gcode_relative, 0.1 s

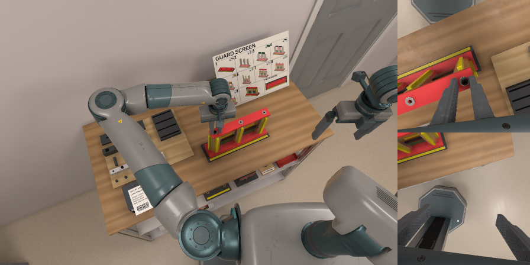R 380 -204 379, 0 0 -100, 0 -100 0, 128. L 491 186 212, 0 0 -100, -18 98 1, 22. Base. Camera 24 229 1084, 46 3 -89, 1 -100 -3

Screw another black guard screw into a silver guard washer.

T2 G91 G1 X0.3 Y-0.1 Z1.0 A-0.1 B0.4 C12.0 S22.0
